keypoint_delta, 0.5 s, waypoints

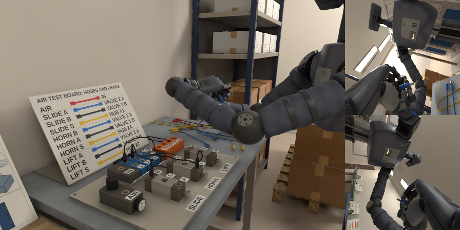R 197 200 983, -9 4 -100, 73 -68 -9, 0, tips 16 36 105, 19 55 108, 7 45 63, -10 43 56, -22 41 51. L 194 192 1004, 48 56 67, -81 58 10, 14, tips 17 -27 106, 17 -67 107, 6 -44 75, -10 -41 66, -22 -39 59. Base. Camera 1251, 0 25 97, 100 0 0

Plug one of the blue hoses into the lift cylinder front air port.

R500500500t504519490i505479484r500500500l501499500 L500500500506496500494504501t500495500i500504501m500501500l500500500 B500500500
